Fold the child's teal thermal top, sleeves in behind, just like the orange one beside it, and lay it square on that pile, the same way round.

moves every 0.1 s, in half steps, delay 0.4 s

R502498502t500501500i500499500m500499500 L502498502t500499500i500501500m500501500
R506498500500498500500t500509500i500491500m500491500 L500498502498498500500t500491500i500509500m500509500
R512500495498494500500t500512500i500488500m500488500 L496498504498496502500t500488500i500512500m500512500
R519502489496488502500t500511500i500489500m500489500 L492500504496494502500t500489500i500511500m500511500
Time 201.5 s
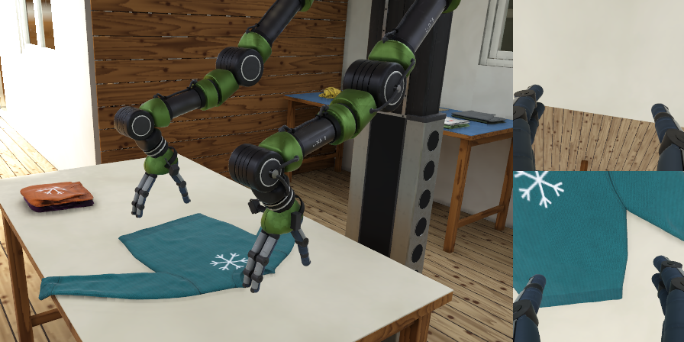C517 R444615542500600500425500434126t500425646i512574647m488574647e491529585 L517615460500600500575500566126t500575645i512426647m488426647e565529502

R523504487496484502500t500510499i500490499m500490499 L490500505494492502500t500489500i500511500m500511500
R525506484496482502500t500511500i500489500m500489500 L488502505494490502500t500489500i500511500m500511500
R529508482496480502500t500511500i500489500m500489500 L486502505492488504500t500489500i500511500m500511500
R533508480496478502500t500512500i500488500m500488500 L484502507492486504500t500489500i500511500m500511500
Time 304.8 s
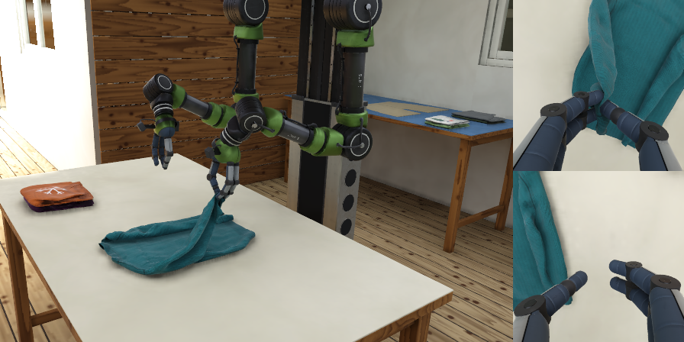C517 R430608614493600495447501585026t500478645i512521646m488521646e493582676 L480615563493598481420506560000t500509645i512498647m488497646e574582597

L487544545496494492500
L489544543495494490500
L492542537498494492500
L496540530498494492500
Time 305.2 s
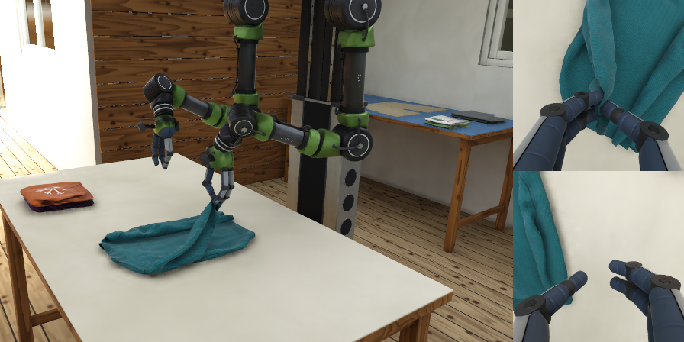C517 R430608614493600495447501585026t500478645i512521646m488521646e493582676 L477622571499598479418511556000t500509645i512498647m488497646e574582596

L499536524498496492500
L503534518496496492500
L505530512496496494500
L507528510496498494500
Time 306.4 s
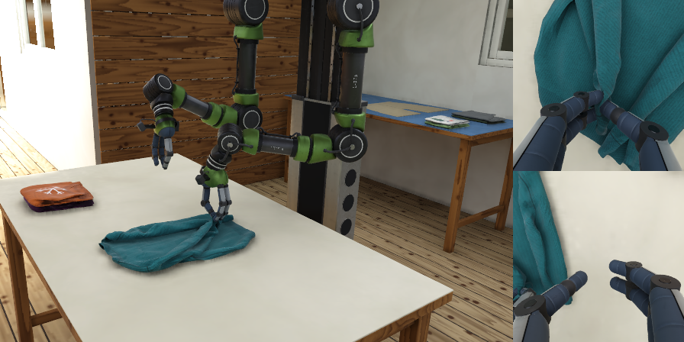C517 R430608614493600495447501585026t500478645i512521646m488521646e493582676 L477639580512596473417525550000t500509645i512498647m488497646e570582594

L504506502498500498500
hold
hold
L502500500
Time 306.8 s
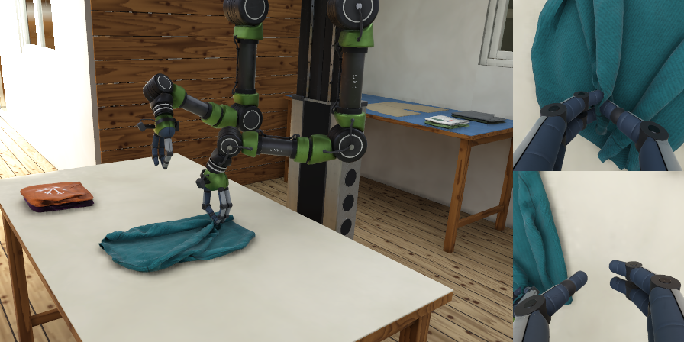C517 R430608614493600495447501585026t500478645i512521646m488521646e493582676 L477641581514595472417526549000t500509645i512498647m488497646e570582594

hold
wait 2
R496498496t500495500i500505500m500505500 L500498502t500478488i500517490m500517491
R491500491t500492500i500508500m500508500 L500498504t500487492i500508494m500508494
R487500483498500500500 Lt500504499i500491499m500491499
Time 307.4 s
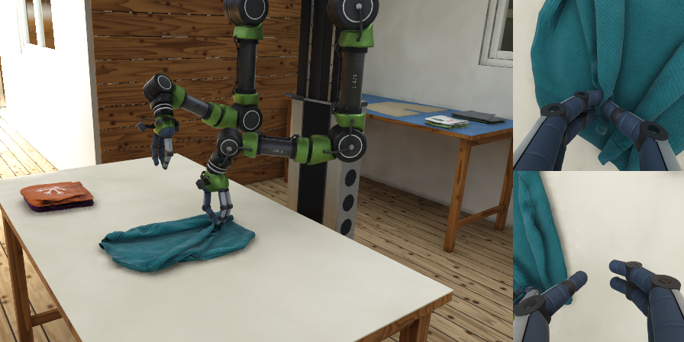C517 R430608614493600495447501585026t500478645i512521646m488521646e493582676 L477641581514595471418527550000t500509645i512498647m488497646e570582594

R485500481 L500498504t500516501i500482500m500482500
R485502479 L500498506t500519502i500479501m500478501
R485502477 L498498506i500483501
R484502475498500502500 L498498506t500506500i500491500m500492500
R484502475 L500498506m500498500
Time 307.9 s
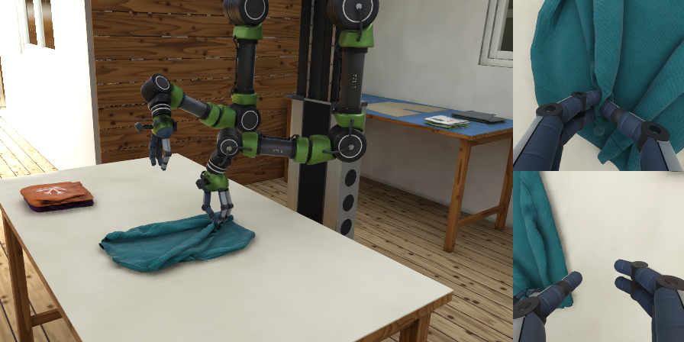C517 R428608612493600494447501585041t500470645i512529646m488528646e490582674 L477641581514595471418527550005t500513644i512491646m488490645e570582594

R482502473 L500498506i500499500
R482502471 L500496506
R484504467498500500500 L498494506502500500500
R484504461 L498490506504502502500
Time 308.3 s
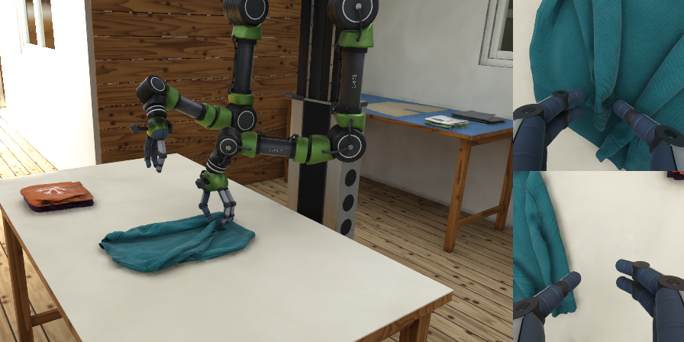C517 R425609608493600493447502585042t500470645i512529646m488529646e487582672 L477641582514595471418527550035t500526645i512475646m488475646e570582594

R485504453498498502500 L499486508506502502500
R487506445 L500482508508502503500
R488506437 L500478508508502503500
R492506428498500502500 L500474508508502503500
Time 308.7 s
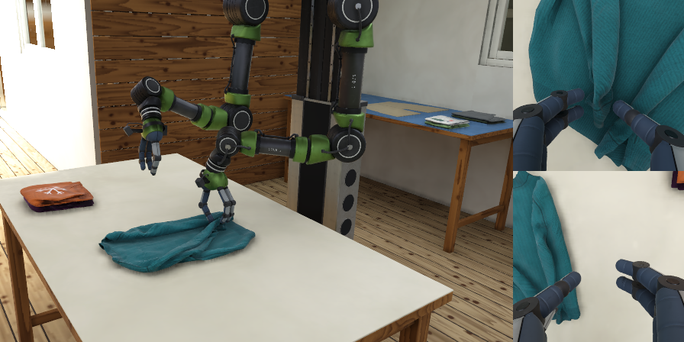C517 R422610602493599493447502585042t500470645i512529646m488529646e483581669 L476640583514595472418527550035t500526645i512475646m488475646e570582594

R493506424 L500474506508502501500
R497508420 L500474506508502501500
R499508418498498502500 L502474504508502501500
R503508418 L504476502508502503500
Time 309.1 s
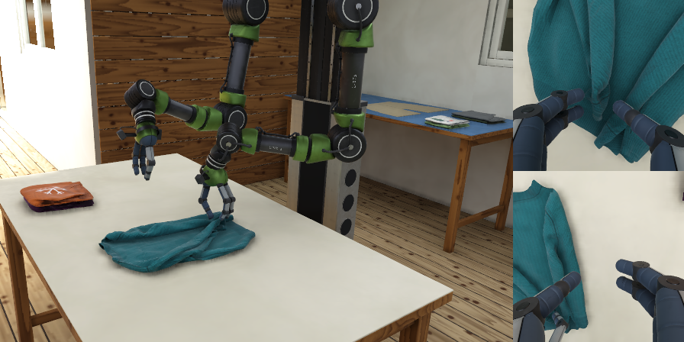C517 R419611592492599493446502584042t500470645i512529646m488529646e478580664 L476637584512596476418523552035t500526645i512474646m488475646e570582594

R507508417 L510476497508502503500
R511510421 L515478491508502503500
R515510425496500502500 L521476483508502503500
R520510429 L527478476510502503500
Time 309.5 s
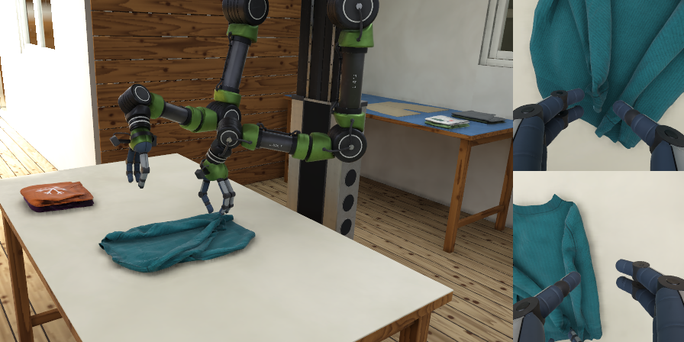C517 R418613578491599492446502584042t500470645i512529646m488529646e473578657 L476633585511598481418519554035t500526645i512474646m488475646e570582594

R524510436 L530478470510502503500
R528510442498498500500 L534480468510502503500
R531510446 L536482468510504503500
R533512448 L536486468508502503500
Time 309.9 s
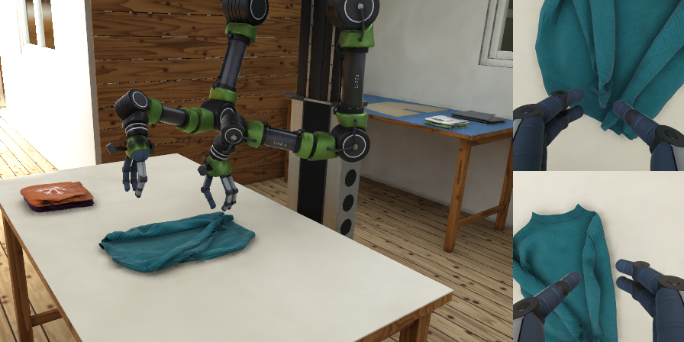C517 R420614565490599491446502584042t500470645i512529646m488529646e470576650 L479629583508599486419515556035t500526645i512474646m488475646e573582595

R535512448 L534490468508502503500
R537514448 L534494470506502504500
R537514448 L530496472
R537514446 L530500474504502502500
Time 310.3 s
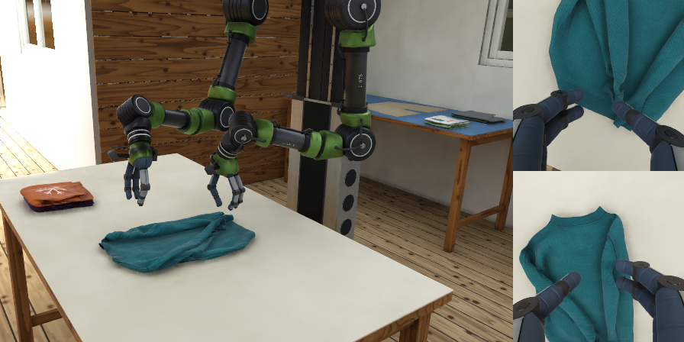C517 R425617555490599491445503584042t500470645i512529646m488529646e470574645 L484626577506600492419509558035t500526645i512474646m488475646e577581597

R539514447500498502500 L528500474504502502500
R541516447 L529500476
R541514449 L527502476502502502500
R539516451 L527502478502502504500
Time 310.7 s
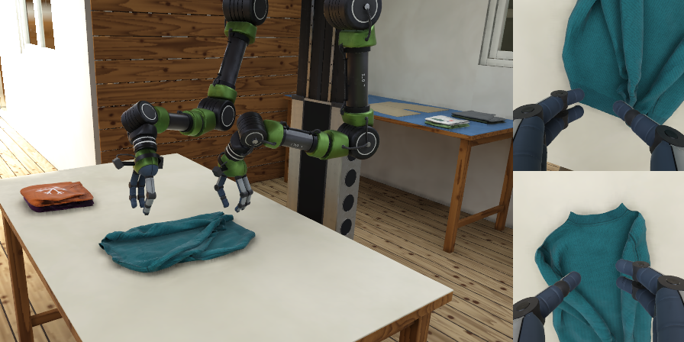C517 R430619546490599491445503584042t500470645i512529646m488529646e470572640 L490626572504600496420506559035t500526645i512474646m488475646e579581600

R537512454 L525504478
R535514458 L523504481502502502500
R534512462 L521504483
R532512466 L519504485502502502500
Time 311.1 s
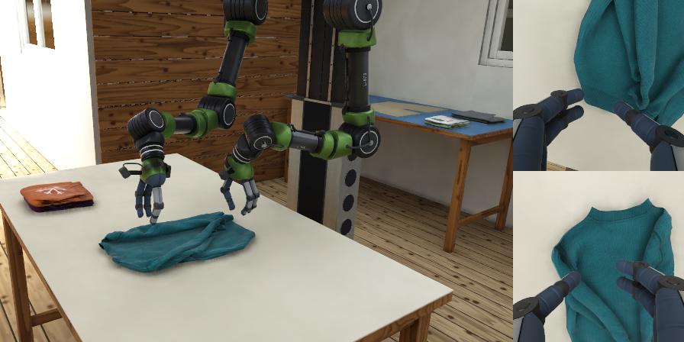C517 R437622536489599491444502583042t500470645i512529646m488529646e471570634 L494626568502600498420503560035t500526645i512474646m488475646e581580602

R528510470 L517506487
R526508472 L515506487
R525508476 L513504489
R521506481 L511504491500502500500
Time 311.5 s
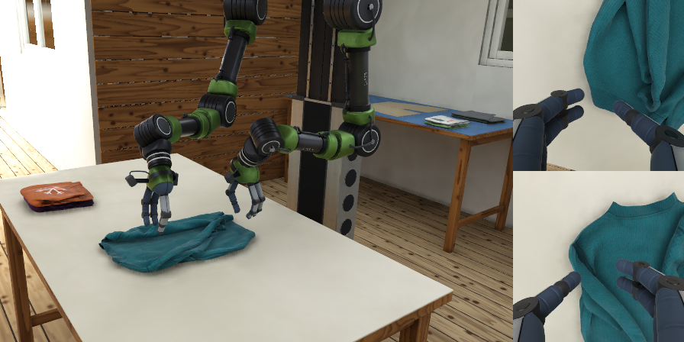C517 R442624530490599491444502583042t500470645i512529646m488529646e472568630 L497627565501600499421502561035t500526645i512474646m488475646e581580604

R513502487 L508502496
hold
L502500500500500500500
hold
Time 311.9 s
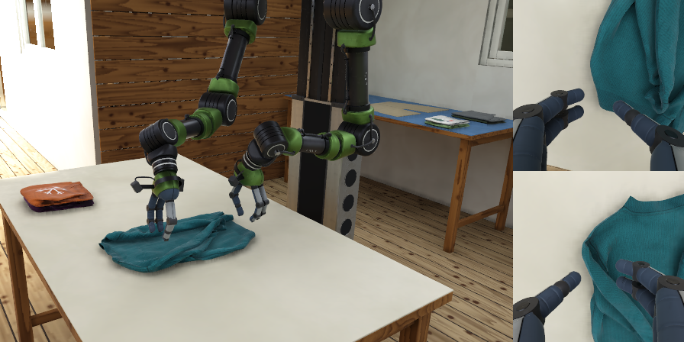C517 R446626525490599491444502583042t500470645i512529646m488529646e473566626 L500628562501600499421501561035t500526645i512474646m488475646e581580605

hold
L500498502
hold
hold
R500498504
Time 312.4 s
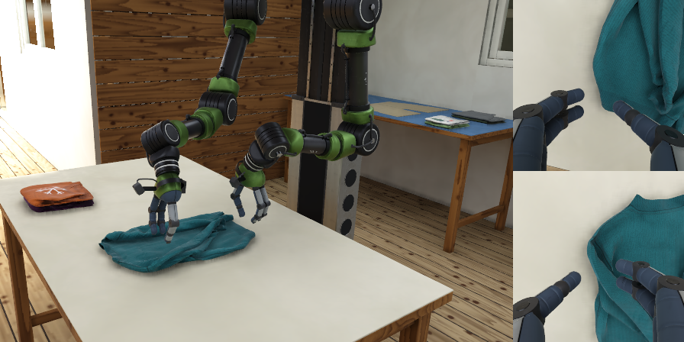C517 R447626524490599491444502583042t500470645i512529646m488529646e473565625 L500628562501600500421501562035t500526645i512474646m488475646e580580605

R498498504
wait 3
R502504502500498500500 L502504502
R502508502 L502508502502498502500
R502514500 L502514502502496502500
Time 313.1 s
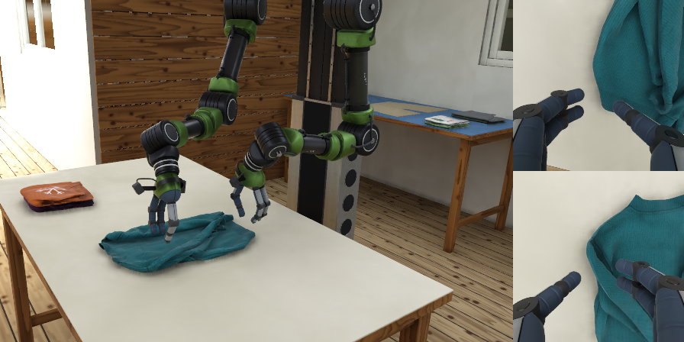C517 R447626524490599491444502583042t500470645i512529646m488529646e473565625 L500628562501600500422501562035t500526645i512474646m488475646e580580605

R502518500502498502500 L502516502
R504524500 L502520504500496502500
R504526500504498502500 L502524504502494502500
R504528500 L502528504502494502500
R504530498504498502500 L502528502502494502500
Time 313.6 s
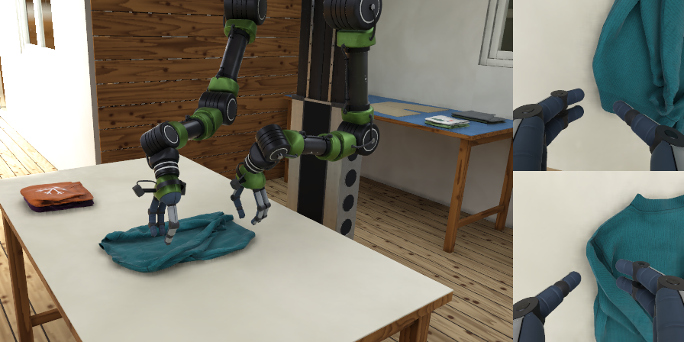C517 R447628524490599491444502583042t500470645i512529646m488529646e473565625 L500630562500600501421500561035t500526645i512474646m488475646e581580606

R504532498 L502528502502494502500
R504532498504498502500 L502528502502494502500
R504530498 L502530502502494502500
R506530500504498504500 L502528502502494504500
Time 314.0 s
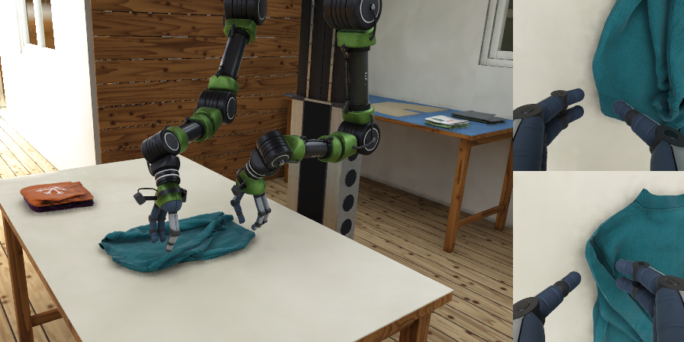C517 R448633523489599493443500582042t500470645i512529646m488529646e473564623 L501634562499600502419498559035t500526645i512474646m488475646e581580606

R504526500 L502524502
R504522498 L500520502500496502500
R502518500502498502500 L500518502500496502500
R502514500 L500514502
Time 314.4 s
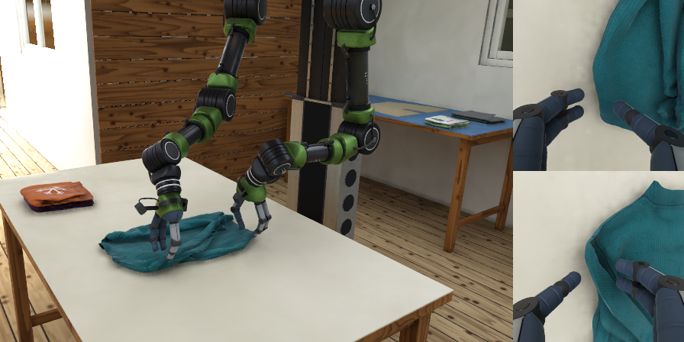C517 R448639523488599495442497581042t500470645i512529646m488529646e472561619 L501639562498600503417497556035t500526645i512474646m488475646e582580607

R502508500
hold
hold
hold
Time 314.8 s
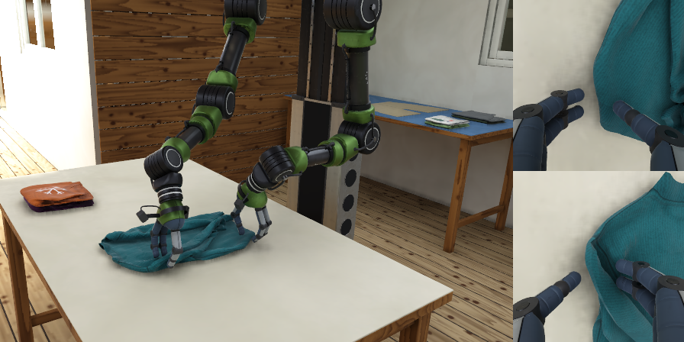C517 R449643522487599497441495581042t500470645i512529646m488529646e472559616 L501643562497600504416495554035t500526645i512474646m488475646e582580608

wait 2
L500500502
R500500504
R500502504 L500502502
R498504504 L500504504
R498506502 L500506504
R498506502 L500506502
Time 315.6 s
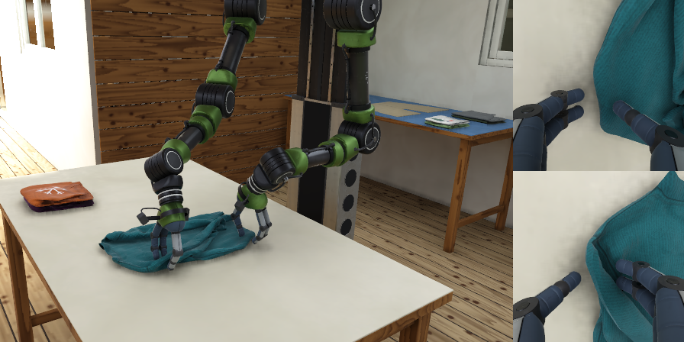C517 R449644522486599497441494581042t500470645i512529646m488529646e472558615 L501644562496600504416495553035t500526645i512474646m488475646e582580608

R500506502 L500504502
R500504502 L500504502
R500506502 L500504502
R500506502 L500506502
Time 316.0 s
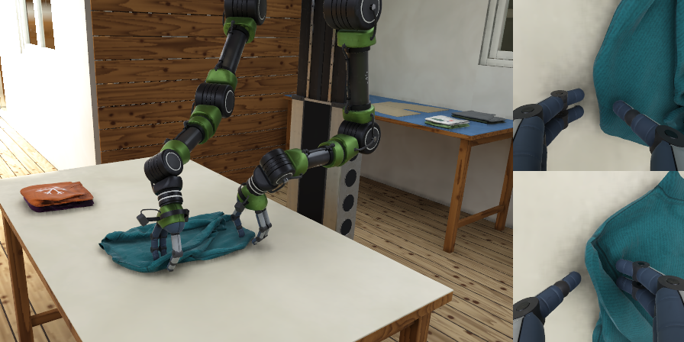C517 R449645522486599497441494581042t500470645i512529646m488529646e471557615 L501645562496600504416495553035t500526645i512474646m488475646e582580608

R500506502
R500506502 L500504502
R500506502 L500504502
R498506504 L500506502
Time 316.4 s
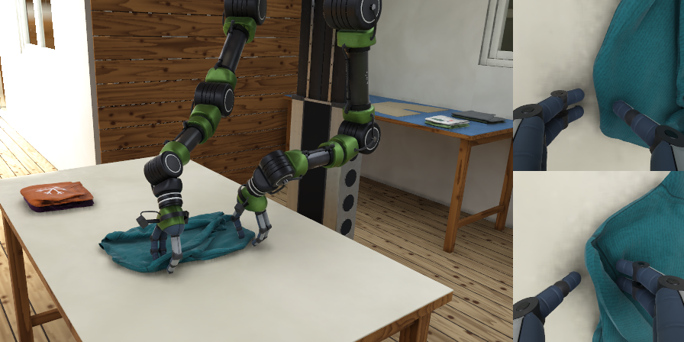C517 R448646522486599497441494581042t500470645i512529646m488529646e471556614 L501646562496600504415495553035t500526645i512474646m488475646e582580608

Rm500500501 L500506502
R498504504
Rt500499501
hold
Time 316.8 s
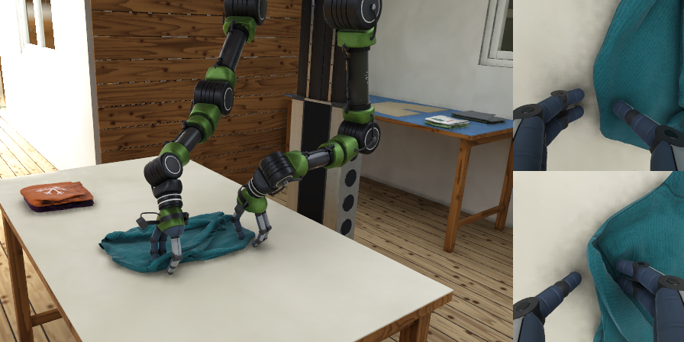C517 R448647522486599497441495581041t500470645i512529646m488529646e471555612 L501646562496600504415495553035t500526645i512474646m488475646e582580607

hold
hold
Li500500501
R500506504
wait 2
Rt500498500
Rt500504500i500496500m500496500 Lt500497500i500504500m500504500
R498504506t500505500m500495500 L498504502t500496500i500505500
Ri500496500 Lm500504500
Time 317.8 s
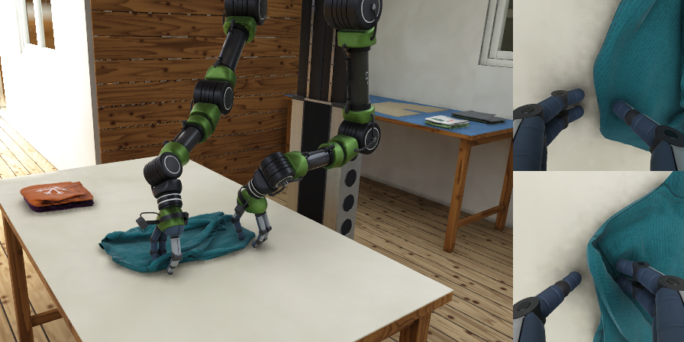C517 R448646522487599497441495581041t500470646i512529646m488529646e470555612 L501647562496600503415495553034t500526645i512475647m488475646e582580607

R499504508t500505500i500496500m500495500 L496502504t500496500i500505500m500504500
R499504508t500505500i500496500m500495500 Lt500496500m500504500
R499504508t500505500i500496500 Li500504500m500504500
R498504506t500505500i500496500m500496500 L498502504t500496500i500504500m500504500
R498502506t500505500i500496500m500496500 L498502504t500496500i500504500m500504500
R498502506t500505500i500496500m500496500 L496502504t500496500i500504500m500504500
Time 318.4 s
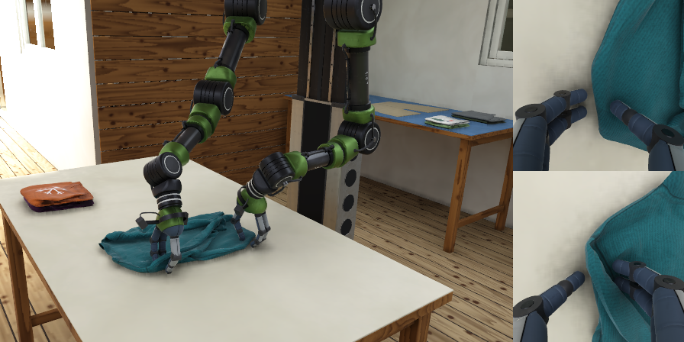C517 R448647522486599497441495581033t500475645i512525646m488526646e471555613 L501647562496600503415495553026t500523645i512479646m488479646e582580607

R498504506t500505500i500496500 Lt500496500i500504500m500504500
R498504506t500505500i500496500m500496500 L498502504t500496500i500504500m500504500
R499504508t500505500i500496500m500497501 L498502504t500496500i500504500m500504500
Rt500505500i500496500m500497501 L498504504t500496500i500504500m500504500
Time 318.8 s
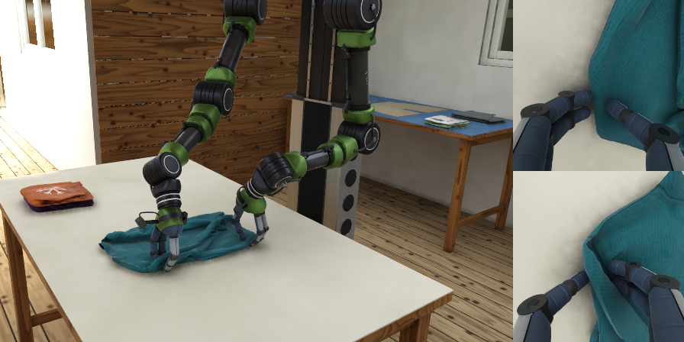C517 R447647523486599497441494581021t500482645i512520646m488521646e470556614 L500647562496600504415495553017t500518645i512484646m488485646e582580607

R499504508t500505500i500496500m500497501 L498504504t500496500i500504500m500504500
Rt500505500i500496500m500496501 Lt500496500i500504500m500504500
Rt500505500i500495500 L500504504t500496500i500504500m500505500
Rt500505500i500495500m500496501 Lt500496500i500504500m500505500
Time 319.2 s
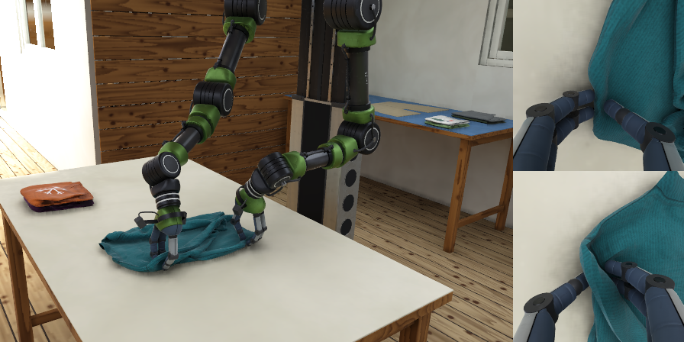C517 R447647523486599497441494581012t500488645i512515646m488518646e470556614 L499647563496600504416494553008t500514645i512488646m488489646e582580607

Rt500505500i500495500m500496500 Lt500501500i500505500m500505500
Rt500505500i500495500m500501500 Li500506500m500506500
Ri500494499 Li500506499m500506499
Ri500493499 Li500507499
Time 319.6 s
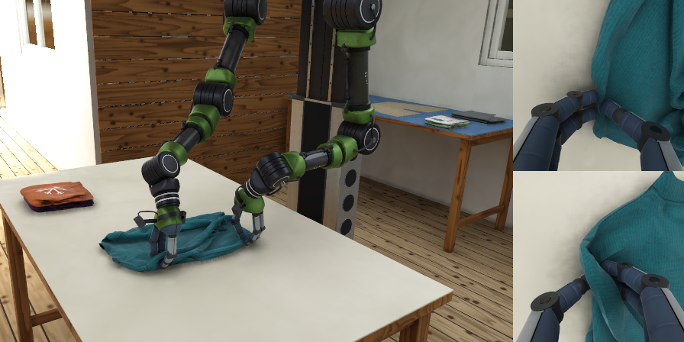C517 R446646524486599497441494581002t500493646i512510647m488515646e470557615 L499647563496600504416494553002t500511645i512491647m488493647e582580607

Ri500497499 Lt500494498i500505498m500505497
Rt500511494i500490495m500494498 Lt500485494i500511495m500512494
Rt500520488i500483491m500487495 Lt500477488i500517490m500518490
Rt500525484i500478489m500482493 Lt500475487i500519489m500520489
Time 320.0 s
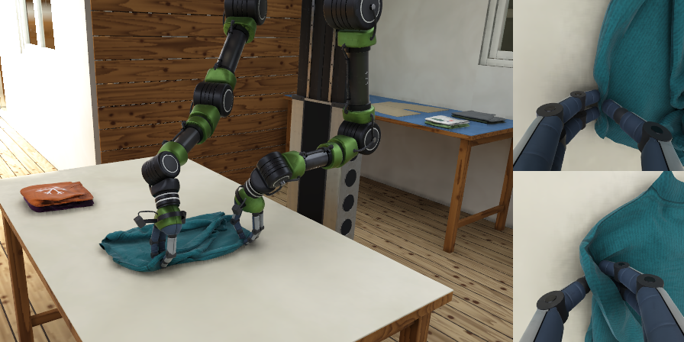C517 R447646524486599497441494581000t500496647i512509648m488514646e470557615 L499647563496600504416495553001t500513646i512494647m488496648e582580607

hold
hold
hold
hold
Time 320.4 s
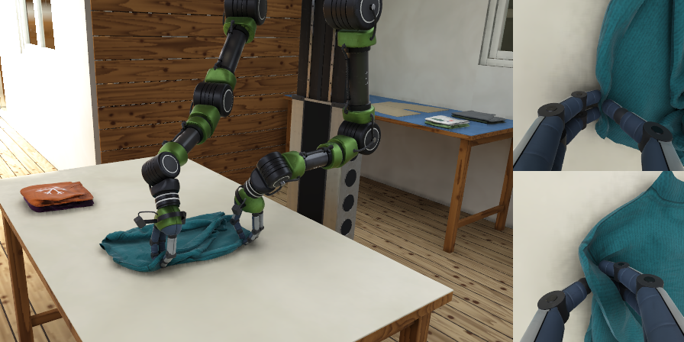C517 R446647524486599497441494581000t500498645i512509647m488512645e470557615 L499647563496600504416495553000t500513645i512495647m488497647e582580607

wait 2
R502498504498500498500 L502500502500500498500
R500494504 L502496504498502496500
R500488506496500496500 L502490504
R498484506494500494500 L500486506496504496500
R499482508494500494500t500518489i500483492m500489496 L499482508496504494500
R497478508492500495500t500513494i500488495m500494499 L499480508494504492500
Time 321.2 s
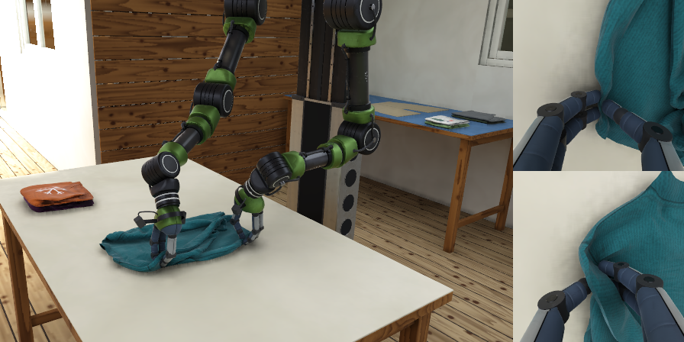C517 R447647524487599497441495581000t500498645i512508647m488512645e470557615 L499647563496600504416495553000t500512645i512495647m488497647e582580607

R497478510492500493500t500511495m500495499 L497480508494504492500
R495478510492500493500i500489495 L495480510492506493500
R493480512491500491500 L493480512492506493500
R491482515489500491500 L491482515492508493500
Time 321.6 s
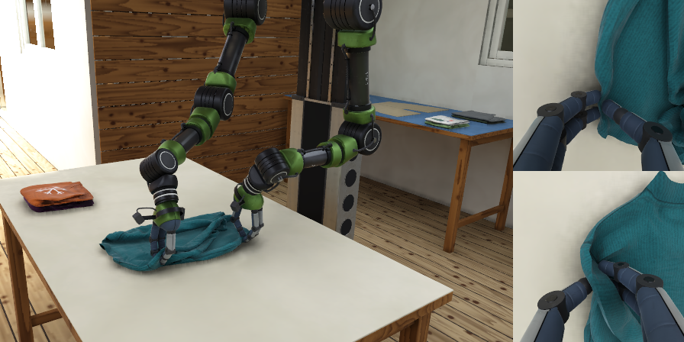C517 R446644525490599493441500581000t500498645i512509647m488512645e471561619 L499644564500600501417499555000t500512645i512495647m488497647e582580606

R489484519487500489500 L489484517489508489500
R487484523485500487500 L487486521487510487500
R484484525483502485500 L483486523485510485500
R482486527483502485500 L482488525485512485500
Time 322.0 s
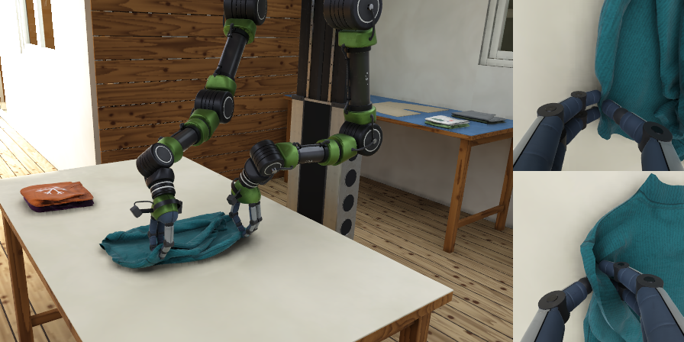C517 R445641526495599488441507581000t500498645i512509647m488512646e470564624 L498641565504600496419506558000t500512645i512495647m488497647e582580604

R480490527483500485500 L480490527485512483500
R482492527485500485500 L480494527487512483500
R484496525485500485500t500511494 L482496525487510485500
R485498523485500487500 L485498523489508487500
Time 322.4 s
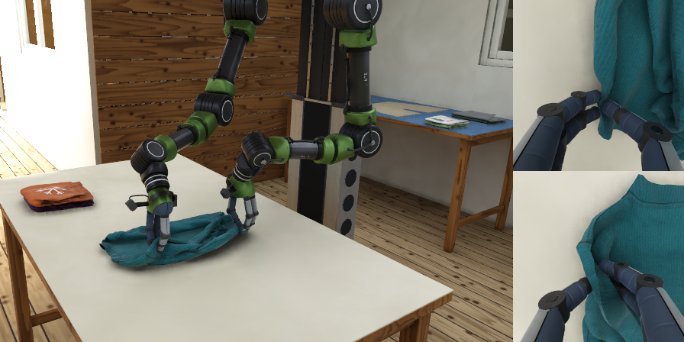C517 R443638530503598479443519580000t500498645i512509647m488512646e469568631 L495639568512599488423517562000t500512645i512495647m488497647e581581600

R487500519487500489500 L487500521491508489500
R487502519489500491500i500488495 L489502519491510489500
R489504517492500493500 L491504517493508488500
R489506515492498493500 L491506515493508488500
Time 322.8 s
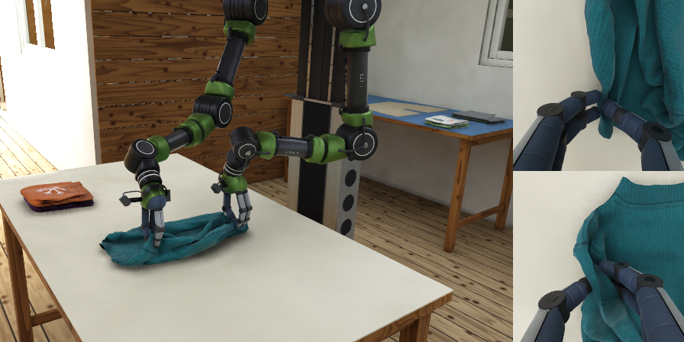C517 R440637533510595471445529578000t500498645i512509648m488512646e468570635 L493638572519596480429528565000t500512645i512495647m488497647e578581597

R493506512492498493500 L493506512493506490500
R493506512492498493500 L495506510494506492500
R495504510494500494500 L495504510496506494500
R497504508496500496500 L497504508498504494500
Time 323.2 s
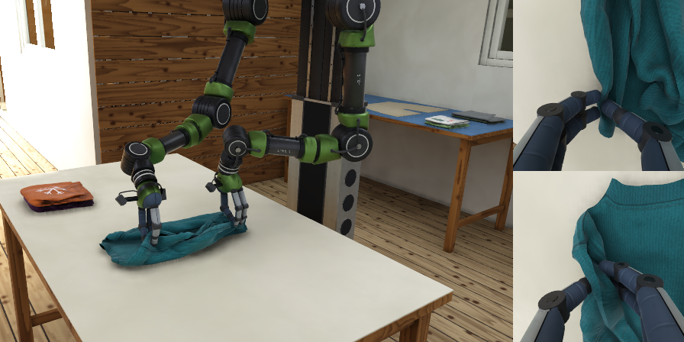C517 R438638536515592465446538575000t500498645i512509648m488512646e467571638 L491639575525593473435536567000t500512645i512495647m488497647e573582595

L498504506
hold
R500498502
hold
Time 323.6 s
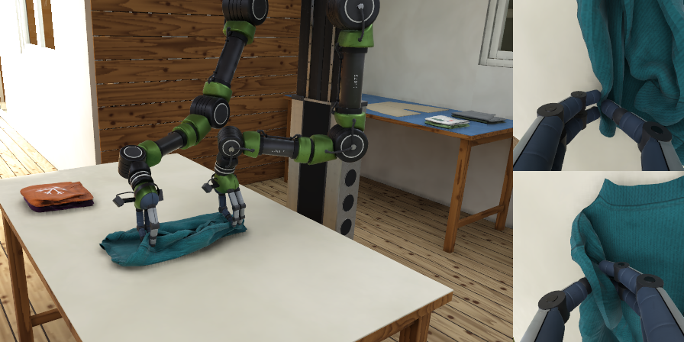C517 R437639537519590461447543574000t500498645i512509648m488512646e466571639 L490640576528591470438541567000t500512645i512495647m488497647e571582594

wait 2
L502498502498502500500
R500500502498500500500 L502500502
hold
R498502504496500498500 L502504502498500498500
R496502506496500496500 L500504502496502496500
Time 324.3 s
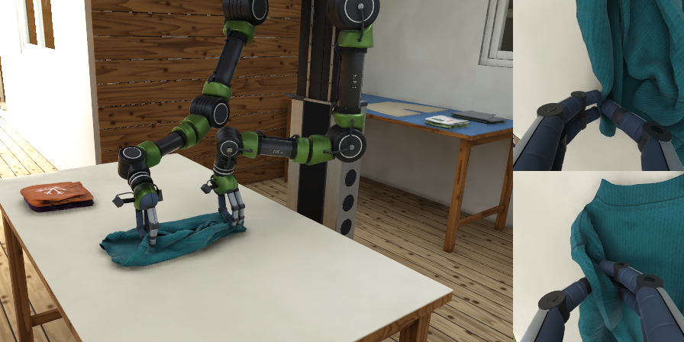C517 R437639538519590461448543573000t500498645i512509648m488512646e465571639 L489640577529591470439542568000t500512645i512495647m488497647e570582594

R495504508496500496500 L500506504494502494500
R495504508496500496500 L500508504494502494500
R495506508494500494500 L502508506494502494500
R494506506494498494500 L502508504494502494500
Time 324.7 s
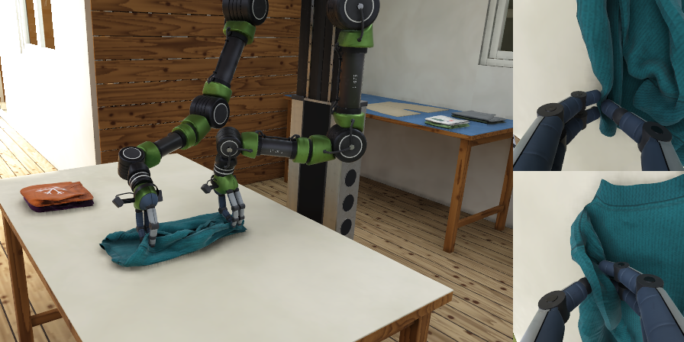C517 R436640538520589460448545573000t500498645i512509648m488512646e465571639 L490640577529590468440543568000t500512645i512495647m488497647e569582594

R494504506494498494500 L502508504494502492500
R494504506494500496500 L500508504494502494500
R495504508496500496500 L500508504494502494500
R496504506496500496500 L502506504496502496500
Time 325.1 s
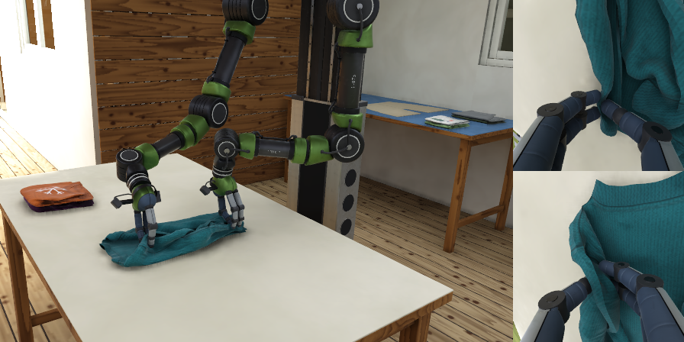C517 R435641539522588458449547572000t500498645i512509648m488512646e464571640 L489642577531588465442547567000t500511645i512495647m488497647e568582594

L502504502498502496500
hold
R500498502
hold
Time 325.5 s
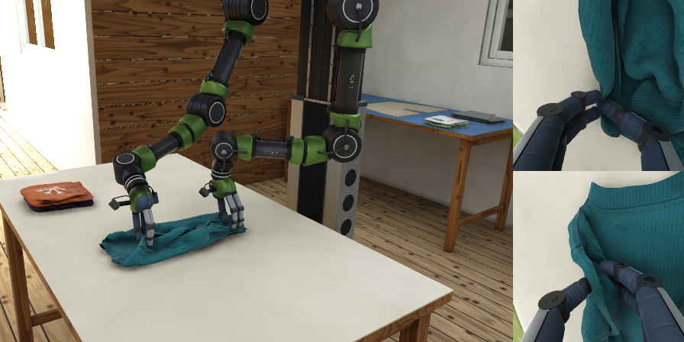C517 R434642540525585454450552569000t500498645i512509648m488512646e462570639 L489643577534585461445552565000t500511644i512495647m488497647e566582594

hold
hold
hold
hold
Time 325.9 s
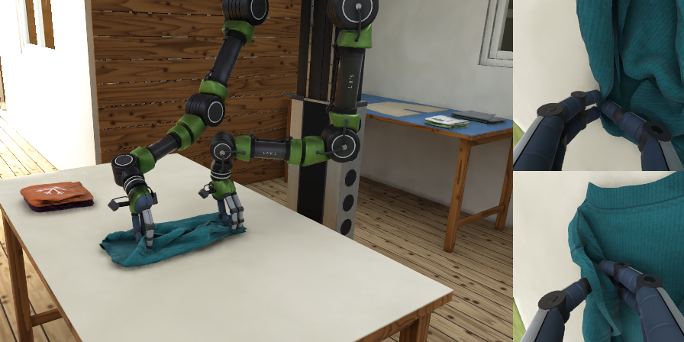C517 R434642540526585454450553569000t500498645i512509648m488512646e462569639 L490644577535585460446553566000t500511644i512495647m488497647e566582594

Rt500508495i500491495m500496498 Lt500480490i500516491m500516491
R500498502t500496499i500500498m500502500 Lt500492496i500504496m500503496
Rt500486500i500511499m500509501 Lt500506500i500490499m500488499
Rt500480501i500515500m500512502 Lt500511501i500485500m500483500
Rt500479501i500514500m500510501 Lt500514502i500484500m500482500
Rt500488500i500508500 L500498502t500509502i500490501m500490501
Ri500503500m500502500 Lt500505501i500496500
Rt500499500 Lt500504501
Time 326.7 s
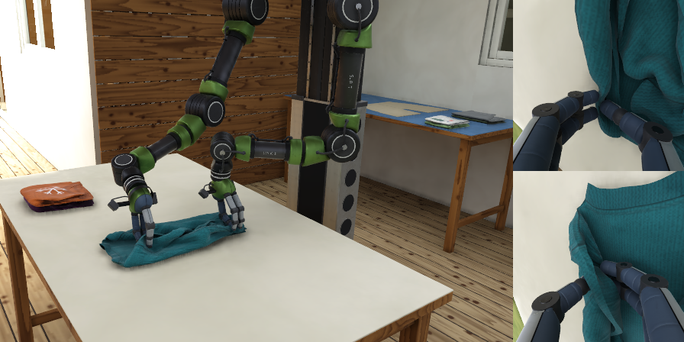C517 R434642540526585454450553569013t500487645i512516646m488519646e462569639 L490644577535585460446553566010t500515644i512488646m488488646e566582594

Lt500504501i500501500m500501500
R500498504 Lt500504501
hold
R498498506 Lt500504501
R498498506 L502498502
